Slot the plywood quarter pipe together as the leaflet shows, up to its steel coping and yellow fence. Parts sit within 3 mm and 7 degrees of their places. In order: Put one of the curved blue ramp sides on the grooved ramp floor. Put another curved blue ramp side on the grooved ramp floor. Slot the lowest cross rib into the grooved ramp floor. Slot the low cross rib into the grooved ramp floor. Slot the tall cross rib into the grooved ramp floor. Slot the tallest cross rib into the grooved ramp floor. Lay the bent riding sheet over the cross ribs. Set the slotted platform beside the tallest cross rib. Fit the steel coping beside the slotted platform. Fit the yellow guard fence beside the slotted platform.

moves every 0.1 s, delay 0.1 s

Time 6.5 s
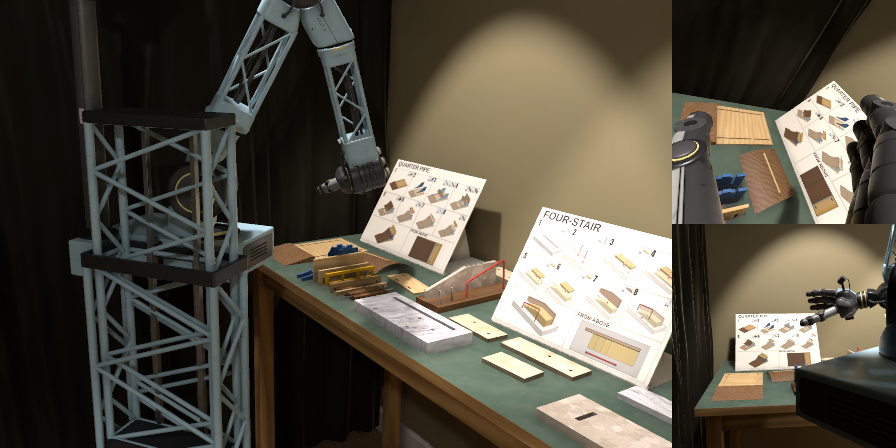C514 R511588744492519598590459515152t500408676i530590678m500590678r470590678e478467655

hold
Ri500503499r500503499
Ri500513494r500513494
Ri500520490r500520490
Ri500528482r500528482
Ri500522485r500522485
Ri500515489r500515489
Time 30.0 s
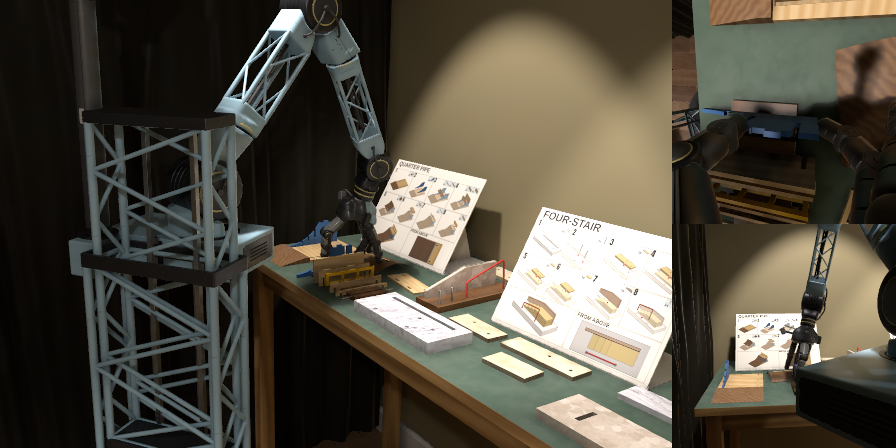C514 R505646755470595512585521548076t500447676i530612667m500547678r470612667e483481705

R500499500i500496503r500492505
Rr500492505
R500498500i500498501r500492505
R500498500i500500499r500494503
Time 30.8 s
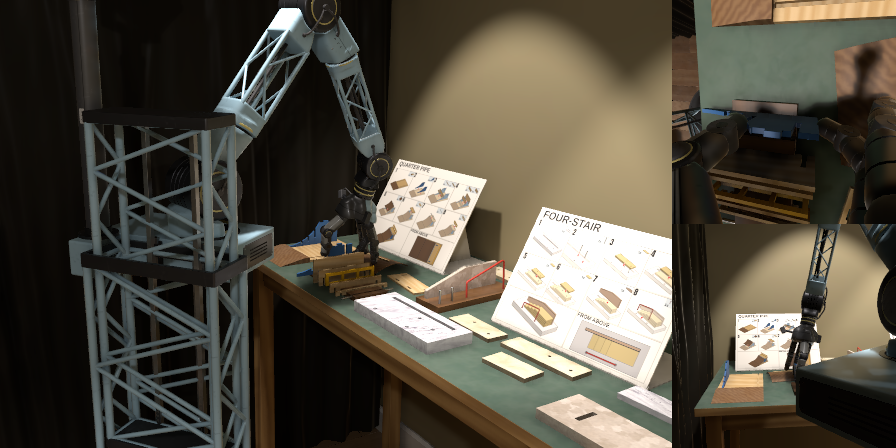C514 R505645755470595512585521548076t500448676i530602674m500547678r470597675e482480705

R500498500r500498501
R500495500
R500489500
R500484500
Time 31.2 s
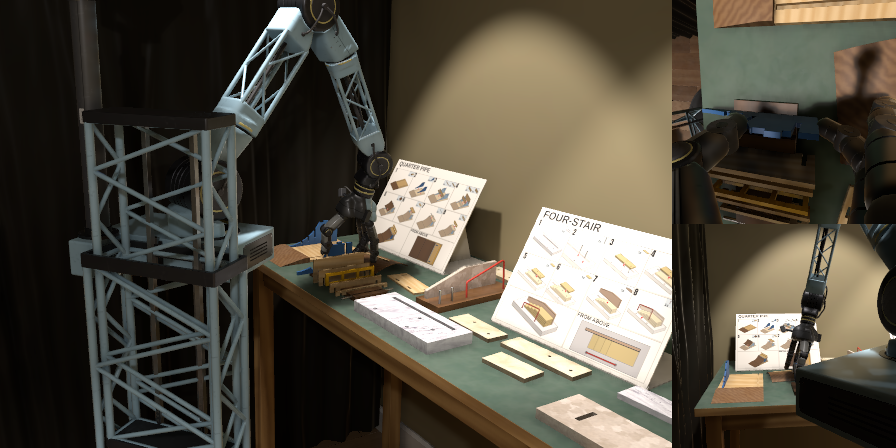C514 R505643755470595512585521548076t500448676i530602674m500547678r470595676e481480704

R500482500
R500483500
R500489500
hold
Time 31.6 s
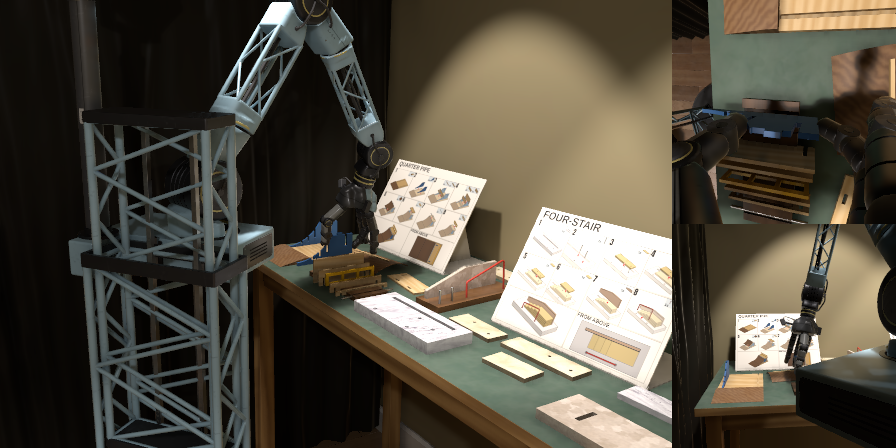C514 R505637755470595512585521548076t500448676i530602674m500547678r470595676e477476702

hold
hold
R501500505501500501500
R502500512502500502500
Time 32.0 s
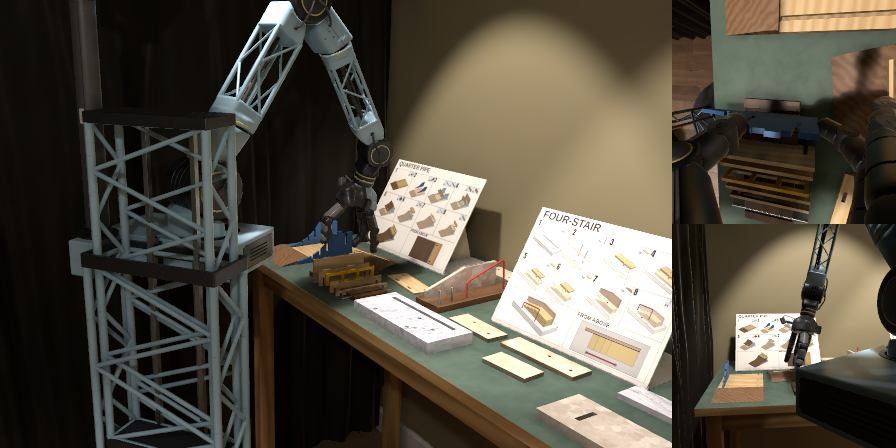C514 R505636755470595512585521548076t500448676i530602674m500547678r470595676e476475701

R504500525504500503500
R506500537506500504500
R507501546508500506500
R508501551509500507500
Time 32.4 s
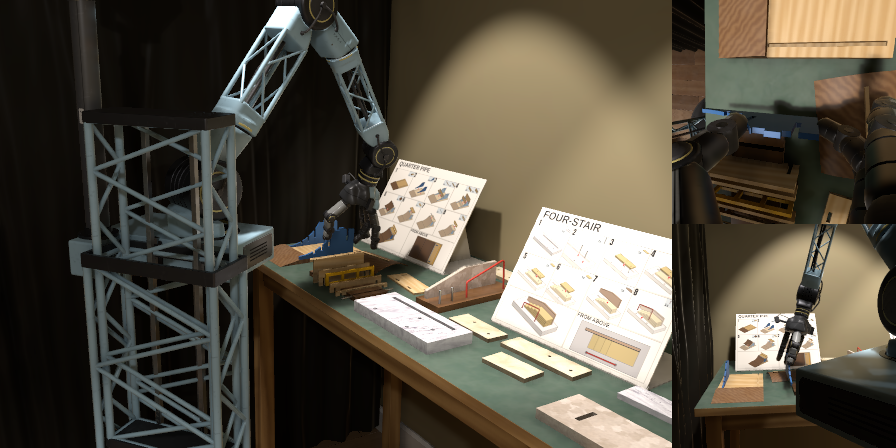C514 R507636767465592518584522550076t500448676i530602674m500547678r470595676e481479704

R508501553510501507500
R507501552510501506500
R507505545509500506500
R506509538508500506500
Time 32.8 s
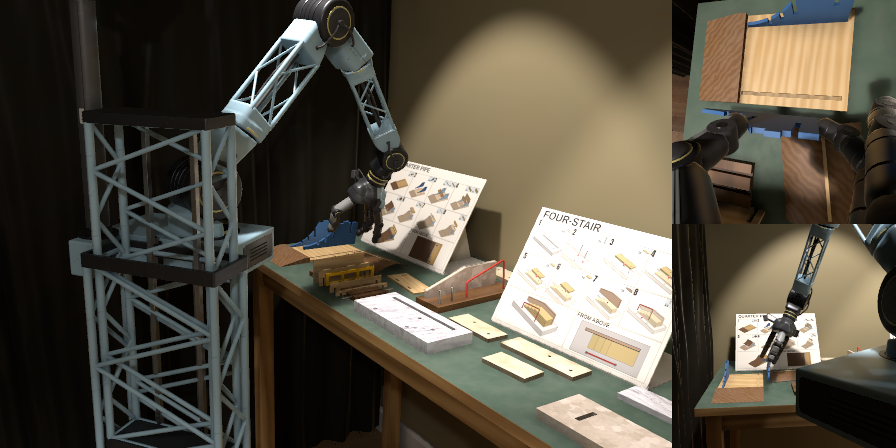C514 R510636788457586529582523552076t500448676i530602674m500547678r470595676e490488709

R504515525507501506500
R502517513506501504500
R501515505505501503500
R500511501
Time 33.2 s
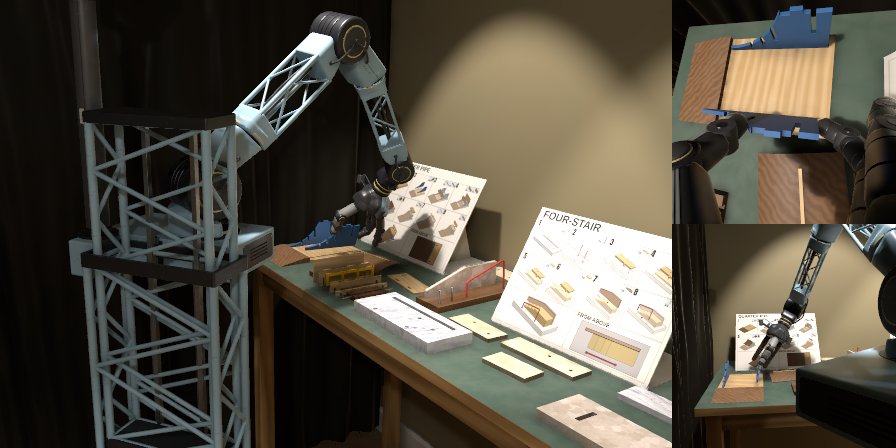C514 R511642798451580536580525554076t500448676i530602674m500547678r470595676e500497712

R500506499
R499501500501500500500
hold
R500500500
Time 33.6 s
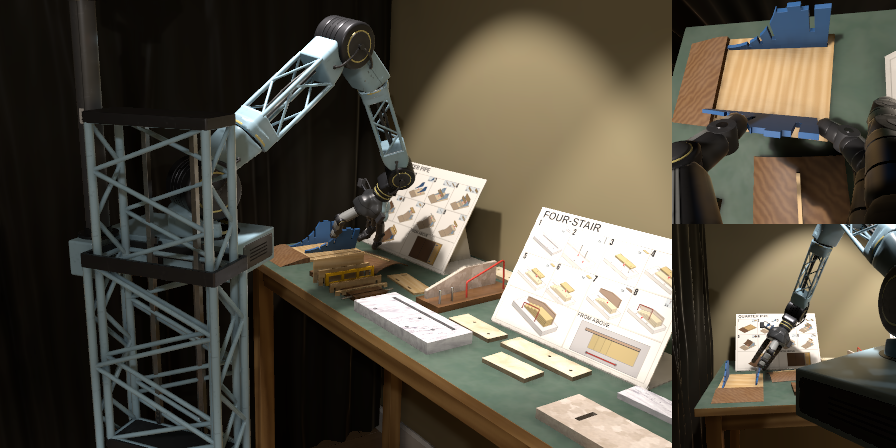C514 R511644798450578538580524555076t500448676i530602674m500547678r470595676e503500712

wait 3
R501501499
R502502499
R504504499499500500500
R504504499
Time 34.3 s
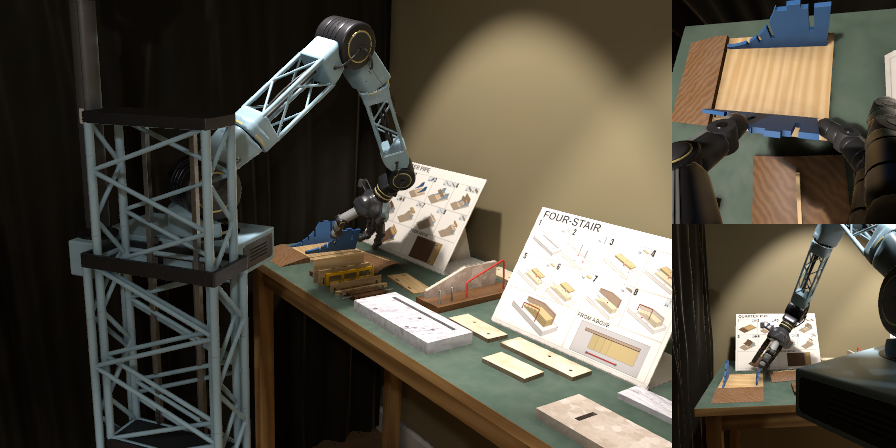C514 R512645798451578538580524555076t500448676i530602674m500547678r470595676e504500711

R503503498
R502502497
R501501498498500499500
R500500500497500498500
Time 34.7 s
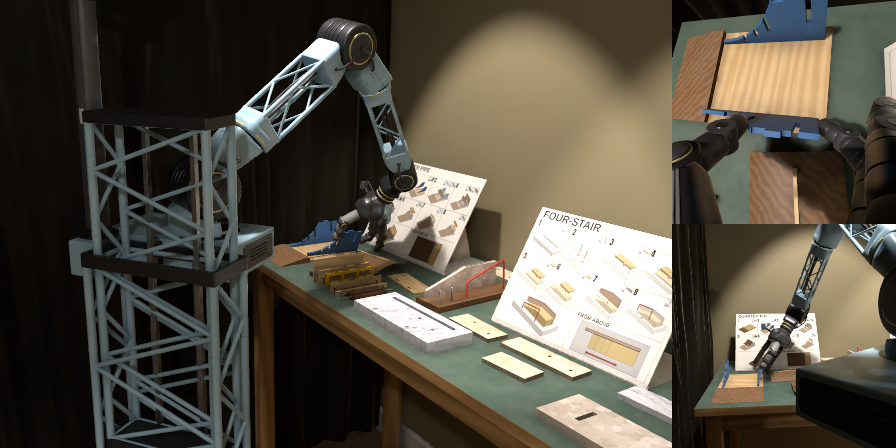C514 R513646797450579537580525554076t500448676i530602674m500547678r470595676e504501712

R499499502495500497500
R500499502493500497500
R499499504493500496500
R498499504493500496500
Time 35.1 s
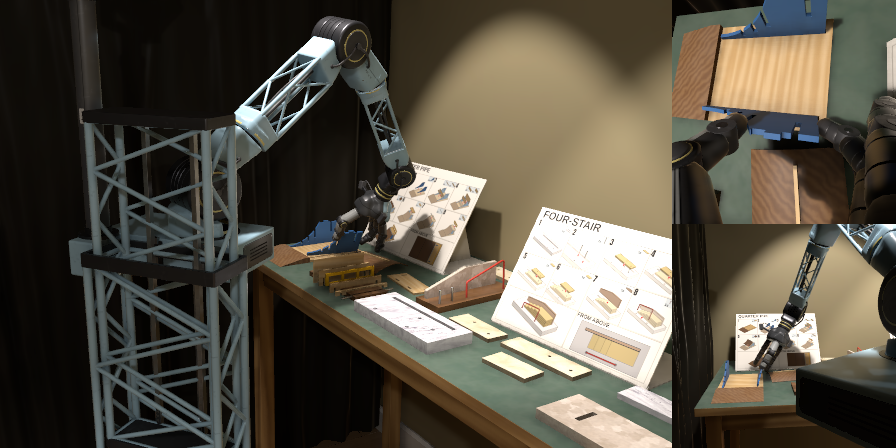C514 R513646797453582532581526553076t500448676i530602674m500547678r470595676e500500715

R498499504491500495500
R498499506490500494500
R497499508489499492500
R497500507488499492500
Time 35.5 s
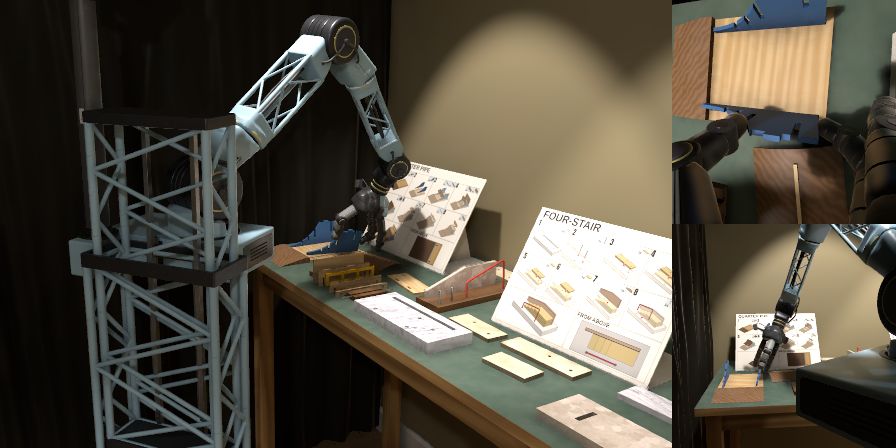C514 R513646799459588522583527549076t500448676i530602674m500547678r470595676e493498722

R497501505492500493500
R498503502497500495500
R499503499500500496500
R499504500
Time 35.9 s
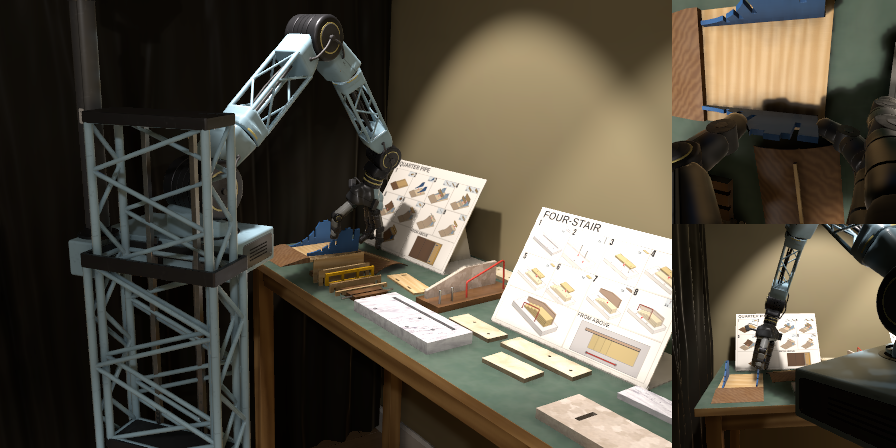C514 R511646800467594512585524547076t500447676i530602674m500546678r470595676e484497729

hold
R500503500
hold
hold
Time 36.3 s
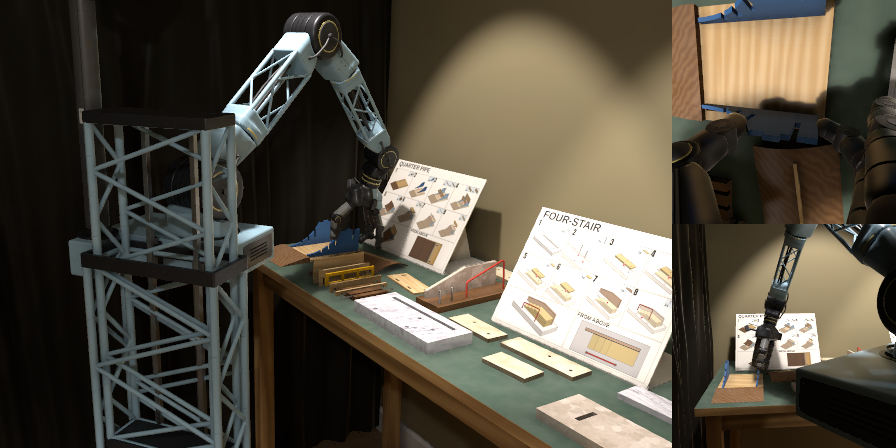C514 R511646800468594512585523547076t500447676i530602674m500546678r470595676e483497729

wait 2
R500501500
R500499500
R500498500500499501500
R500498500500498502500
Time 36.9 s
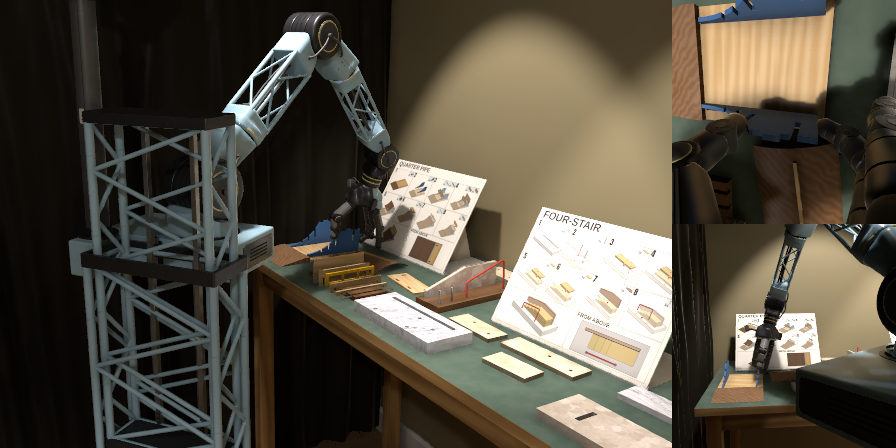C514 R511646800468594512585523547076t500447676i530602674m500546678r470595676e483496729

R501498500500497503500
R502499500500498503500
R501499500
hold
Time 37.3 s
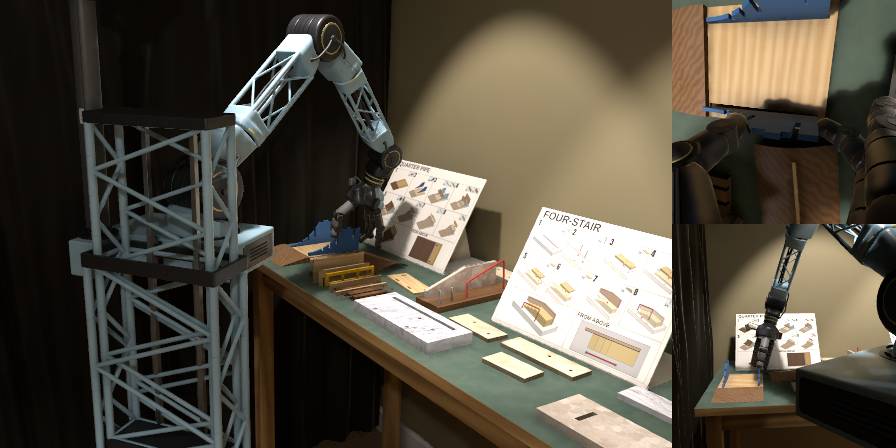C514 R512645800465593511583526550076t500447676i530602674m500547678r470595676e485498729

hold
hold
hold
R500500499501500501500
R500500499502500502500
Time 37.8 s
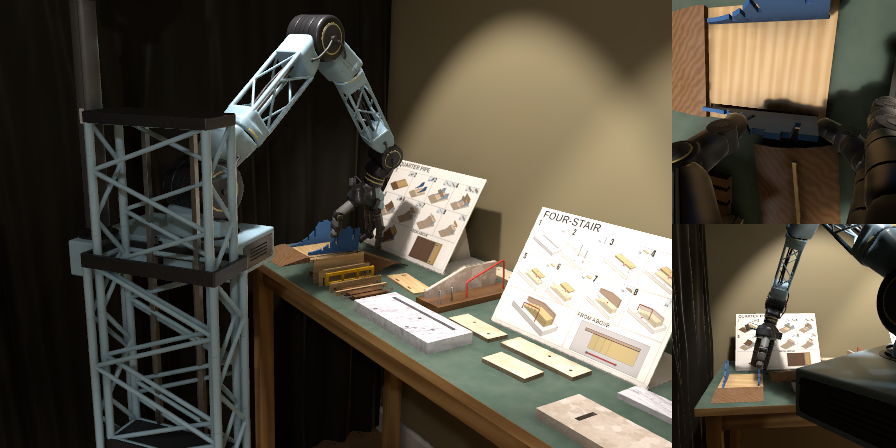C514 R512645800464593511583526550076t500447676i530602674m500547678r470595676e485498729

R500501499503501502500
R500501499503501502500
R500501499503501502500
hold
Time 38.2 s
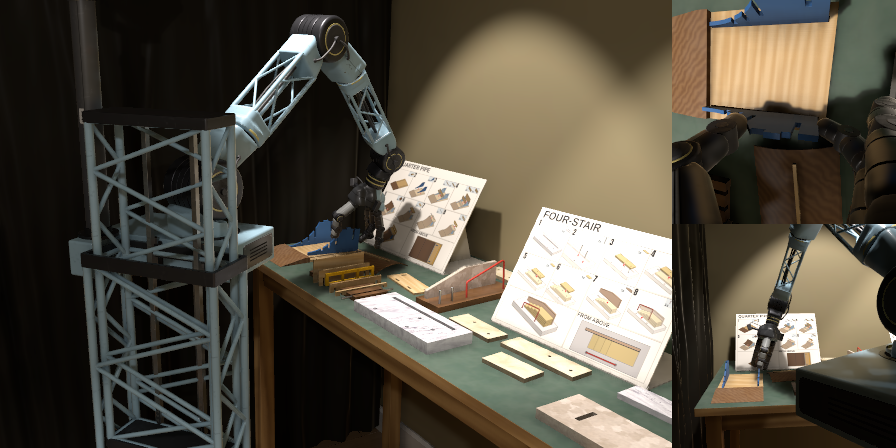C514 R512645800462591515582526550076t500447676i530602674m500547678r470595676e488498727

R500501500
R500501500499500500500
R500501500498500499500e493501507
R500501501497500499500e491501509
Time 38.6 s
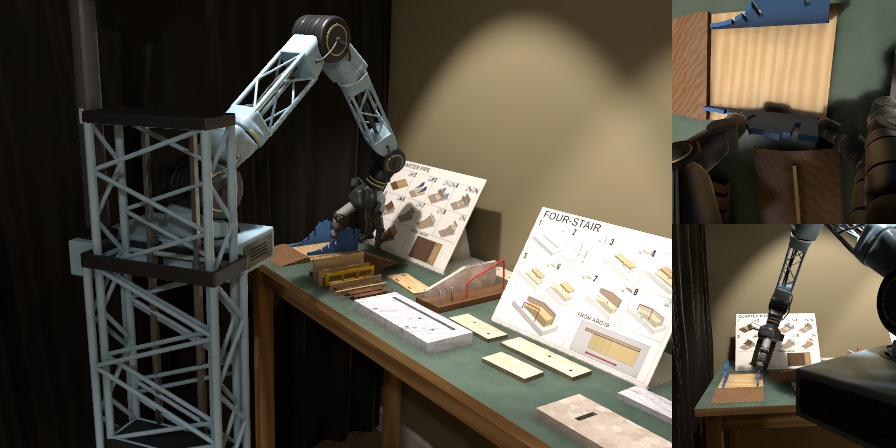C514 R512645800462591515583526550076t500447676i530602674m500546678r470595676e488498726

R498501502497500498500e492501508
R499501502496500498500
R499501502496500498500
R499502503496499498500
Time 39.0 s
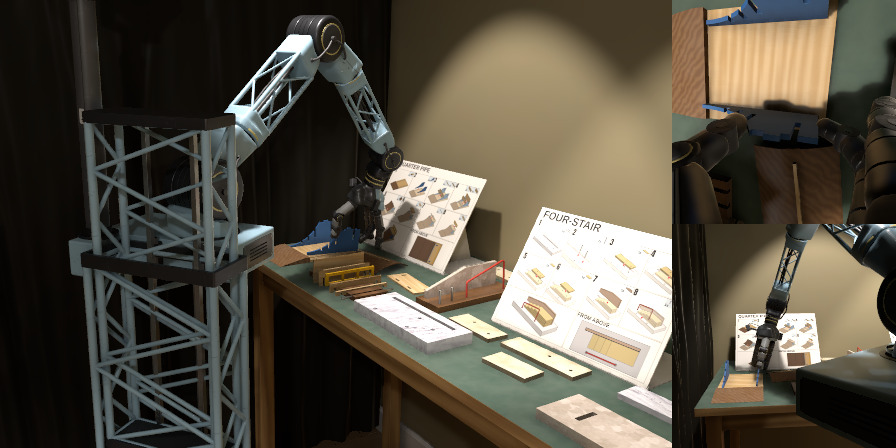C514 R511645801464593511583526549076t500447676i530602674m500546678r470595676e485498729

R500502502497500498500
R500503503497500497500
R500504502499500497500
R498504501500500497500
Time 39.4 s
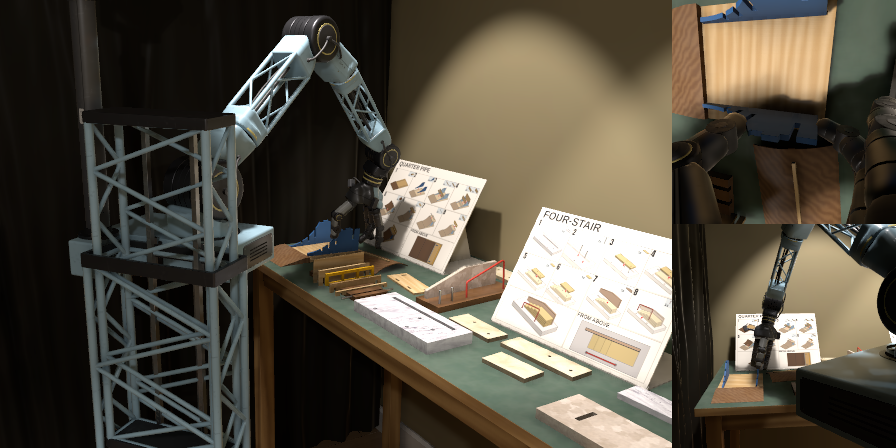C514 R511646802467594507584525548076t500446676i530602674m500546677r470595676e482499732

R499504499501500498500
hold
R499504500500500499500
hold
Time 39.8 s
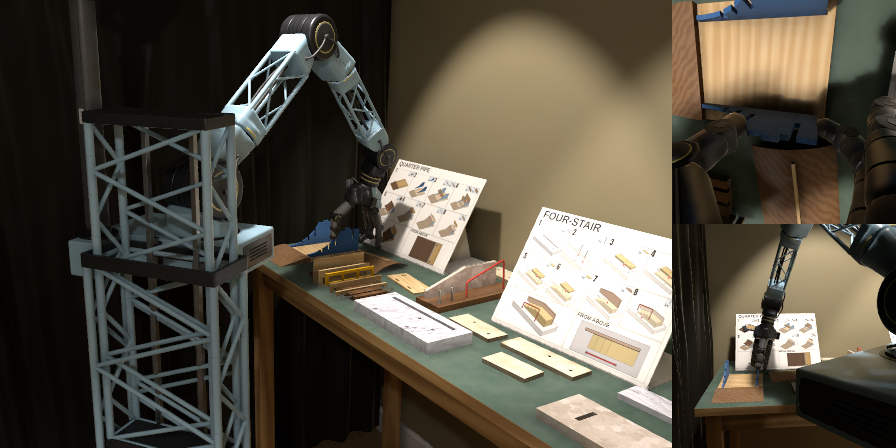C514 R511646801470595509585523548076t500446676i530602674m500546677r470595676e481498732

hold
hold
hold
R500504500500500500500
R500503500499500501500
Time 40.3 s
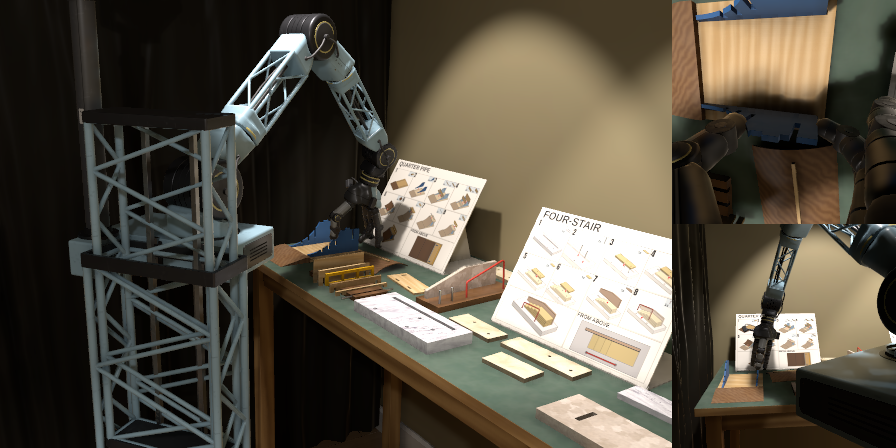C514 R511646802470595508585523548076t500446676i530602674m500546677r470595676e480497732

R500502500499499502500
R500501501498499502500
R501501501498499502500
R501501502498499503500
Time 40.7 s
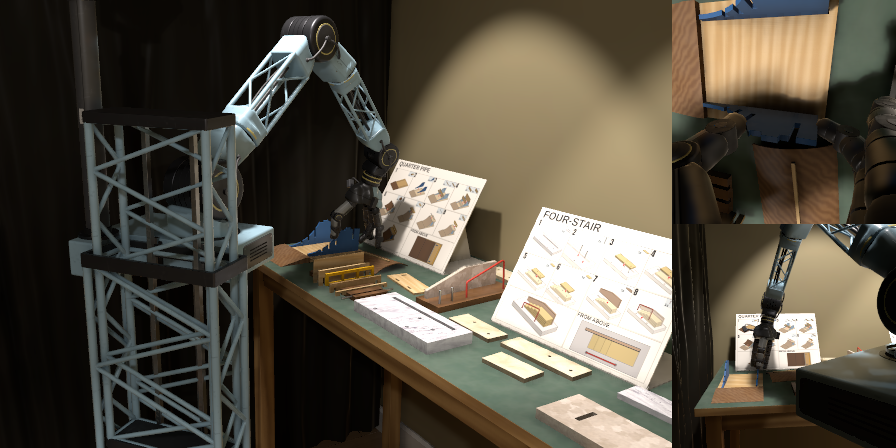C514 R511646802468594506584525548076t500446676i530602674m500546677r470595676e481499733

R501501501497499503500
R500501501497499502500
R499501502497499501500
hold
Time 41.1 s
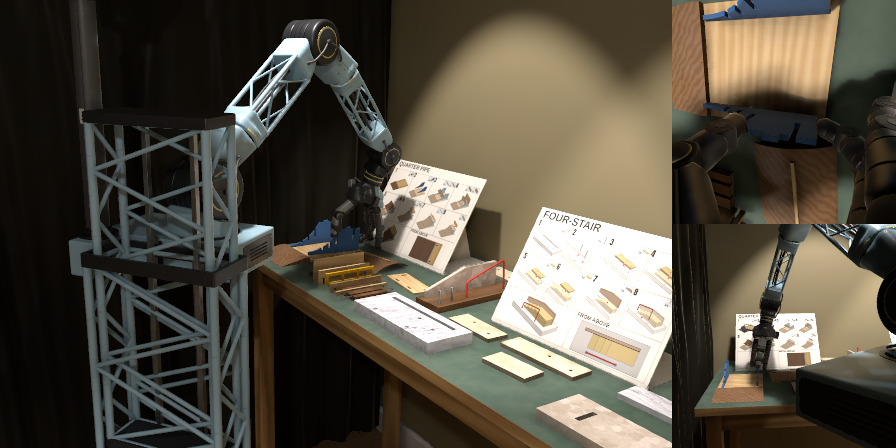C514 R512646802465594503582529549076t500446676i530602674m500546677r470595676e482501734

R500502501498500500500
R500503501497500500500
hold
R499503501498500500500
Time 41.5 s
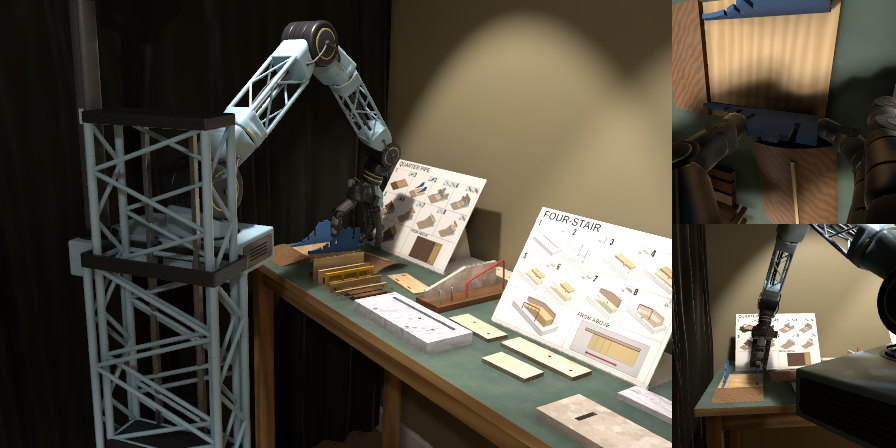C514 R512646803466594500582530548076t500446676i530602674m500546677r470595676e481502736

hold
hold
hold
hold
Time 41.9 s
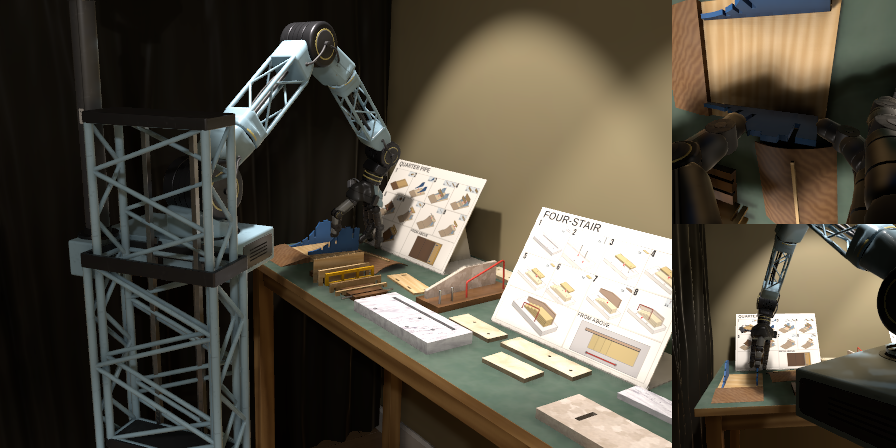C514 R511646803466594499583530548076t500446676i530602674m500546677r470595676e481502737

hold
R499500500
R499499500
R499498500
R499498499
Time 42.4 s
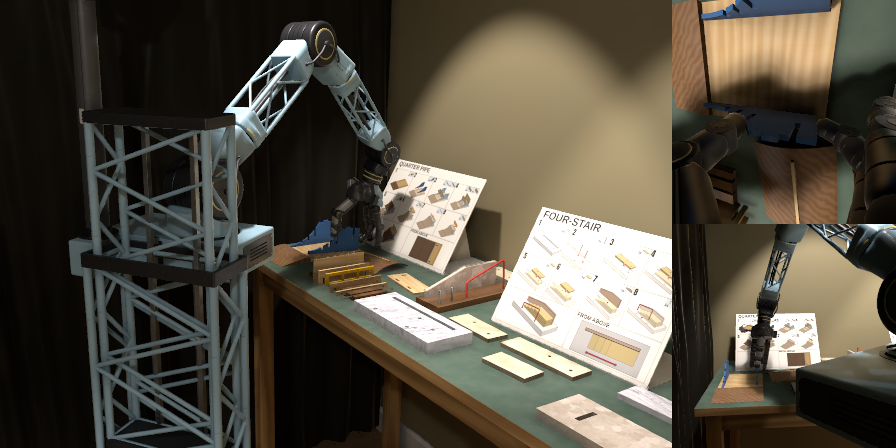C514 R511645803466594499583530548076t500447676i530602674m500546677r470595676e481502737

R499498499
hold
hold
hold
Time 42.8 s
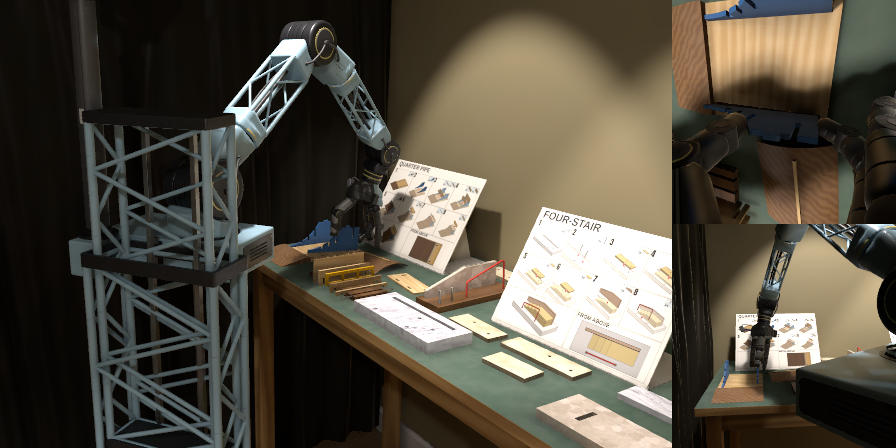C514 R511645802466594499582531548076t500447676i530602674m500547678r470595676e480501736

hold
R500501500
R500502500
R500502500
R500502500
R500502500
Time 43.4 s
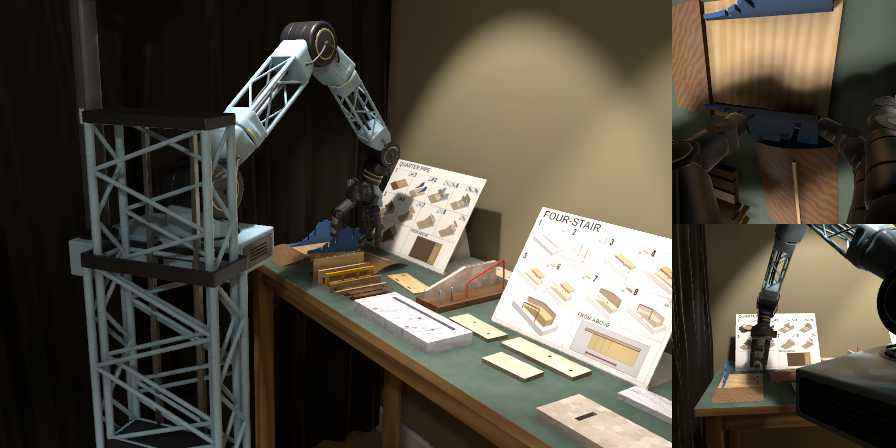C514 R511645802466594499582531548076t500447676i530602674m500547678r470595676e481502737

R500502500
hold
hold
hold
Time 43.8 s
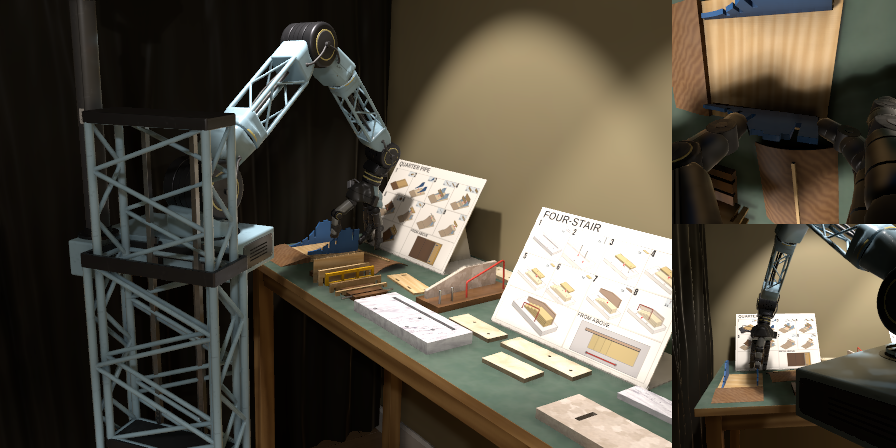C514 R511646803466594499582531548076t500447676i530602674m500547678r470595676e481502737

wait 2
R500500500500500499500
R500501500501500498500
R500501500502500497500
R500501499502500497500
R499501499502500497500
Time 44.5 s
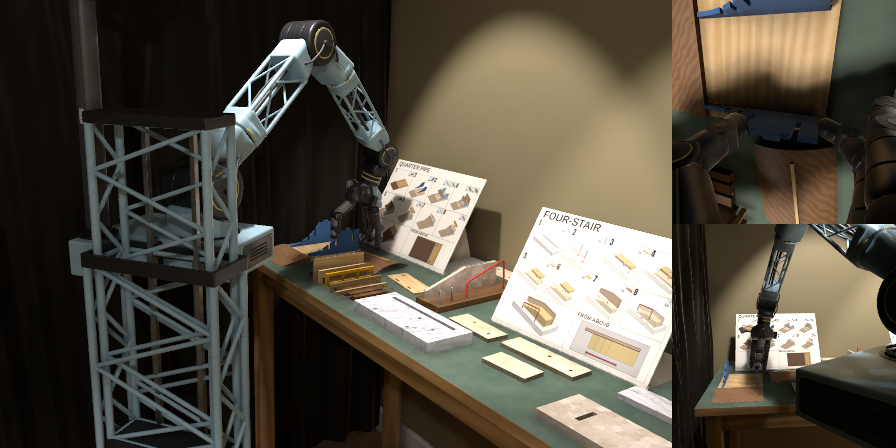C514 R511647803468595500583528548076t500447676i530602674m500547678r470595676e480501737

R499501499502500497500
R499501499501500497500
R499501500
R499501500
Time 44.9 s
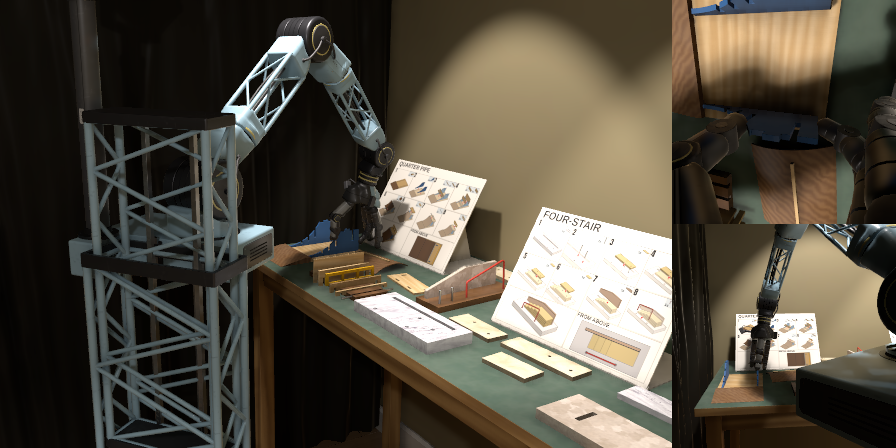C514 R511647802472596502584523549076t500447676i530602674m500547678r470595676e478499736

hold
hold
R500501500
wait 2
Rt500505500i500503498m500493500
